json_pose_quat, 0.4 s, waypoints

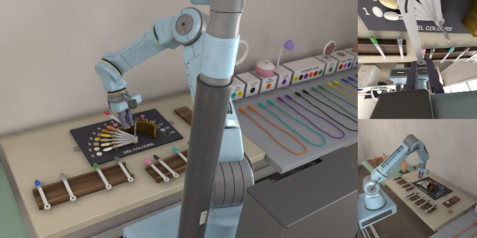R 515 46 928, -36 -10 -93, 29 -96 -1, 17. Base. Camera -444 513 1679, 68 -48 -56, -53 -84 8
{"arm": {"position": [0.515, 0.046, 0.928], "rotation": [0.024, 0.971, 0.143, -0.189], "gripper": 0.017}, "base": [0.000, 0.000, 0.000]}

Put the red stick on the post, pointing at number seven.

{"arm": {"position": [0.544, 0.001, 0.922], "rotation": [0.028, 0.968, 0.165, -0.189], "gripper": 0.000}}
